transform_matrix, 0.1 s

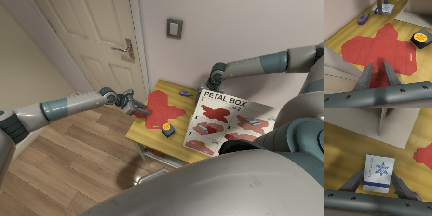R 453 -460 16, 0 0 -100, 55 84 0, 87. L 551 -99 18, -4 -64 -77, -100 6 0, 40. Base. Head -22 55. Camera 120 -29 660, 52 -21 -83, -38 -93 0
right matrix: -0.836 0.549 0.000 0.453 0.549 0.836 0.003 -0.460 0.002 0.002 -1.000 0.016; gripper: 0.087
left matrix: -0.048 -0.998 -0.040 0.551 -0.768 0.062 -0.637 -0.099 0.638 0.000 -0.770 0.018; gripper: 0.040
base: 0.000 0.000 0.000
head: -0.389 0.968

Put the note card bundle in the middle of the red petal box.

right matrix: -0.836 0.549 -0.001 0.453 0.549 0.836 0.002 -0.461 0.002 0.001 -1.000 0.016; gripper: 0.082
left matrix: -0.046 -0.998 -0.041 0.550 -0.775 0.062 -0.629 -0.098 0.630 0.003 -0.777 0.011
head: -0.388 0.965
